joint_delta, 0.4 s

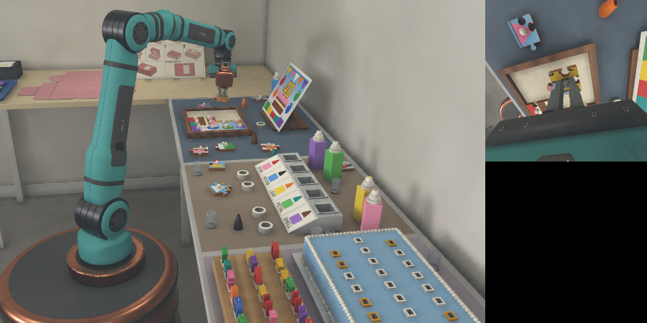R joints -39 12 94 0 74 140, 617 443 98, 0 0 -100, 98 -19 0, 12. Base. Camera -8 -1494 710, 32 85 -41, 94 -34 2

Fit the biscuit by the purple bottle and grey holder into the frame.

R546431607498465455498 B500500500
